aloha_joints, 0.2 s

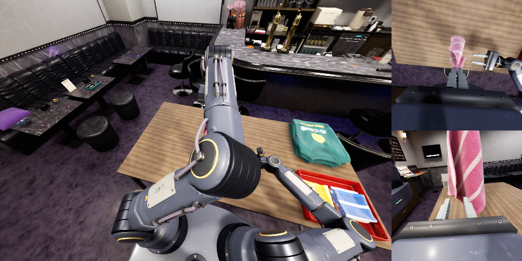R joints 67 93 71 105 -26 46 -91, 427 -57 199, 2 100 -9, 100 -2 0, 32. L joints -72 60 -95 74 42 99 -10, 456 53 443, 0 0 -100, 1 -100 0, 3. Torso joints 592. Base. Camera 48 17 822, 63 16 -76, 25 -97 0
[-1.258, 1.040, -1.656, 1.299, 0.726, 1.722, -0.170, 0.02, 1.173, 1.619, 1.244, 1.837, -0.459, 0.803, -1.582, 0.29, 0.592, 0.000, 0.000, 0.000]

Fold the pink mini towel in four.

[-1.258, 1.039, -1.657, 1.299, 0.727, 1.723, -0.169, 0.00, 1.149, 1.627, 1.234, 1.845, -0.467, 0.769, -1.575, 0.29, 0.592, 0.000, 0.000, 0.000]
